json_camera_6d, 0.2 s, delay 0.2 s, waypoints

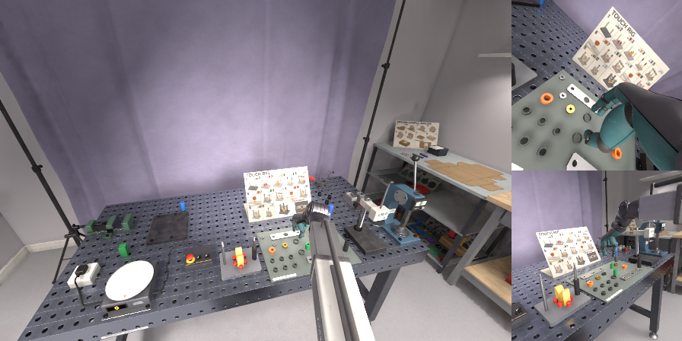R 199 292 970, 2 90 43, -24 -42 88, 36, tips 15 22 122, 23 73 123, 6 73 123, -9 31 78, -18 32 70. Base. Camera 1720, 0 -88 -47
{"arm": {"position": [0.199, 0.292, 0.970], "rotation": [-0.972, 0.118, -0.204, -0.235, -0.417, 0.878], "gripper": 0.036, "thumb": [0.015, 0.022, 0.122], "index": [0.023, 0.073, 0.123], "middle": [0.006, 0.073, 0.123], "ring": [-0.009, 0.031, 0.078], "little": [-0.018, 0.032, 0.070]}, "base": [0.000, 0.000, 0.000]}

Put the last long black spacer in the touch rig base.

{"arm": {"position": [0.299, 0.305, 0.988], "rotation": [-0.971, 0.124, -0.204, -0.237, -0.410, 0.881], "gripper": 0.037, "thumb": [0.015, 0.022, 0.122], "index": [0.023, 0.073, 0.123], "middle": [0.006, 0.073, 0.123], "ring": [-0.009, 0.031, 0.078], "little": [-0.018, 0.032, 0.070]}, "base": [0.000, 0.000, 0.000]}
